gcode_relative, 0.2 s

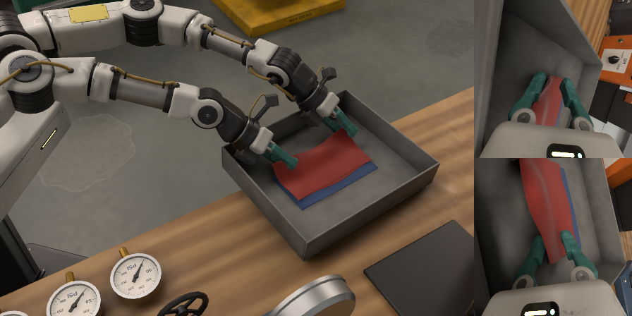R 631 174 34, 80 5 -60, 54 -48 69, 24. L 735 296 34, 76 -7 -64, 54 -48 69, 24. Camera 710 -485 757, -18 65 -73, 96 26 0

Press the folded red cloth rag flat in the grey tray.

T1 G91 G1 X-3.7 Y2.8 Z5.8
T2 G91 G1 X-3.9 Y4.0 Z6.0 A-0.1 B0.1 C-0.1 S23.9
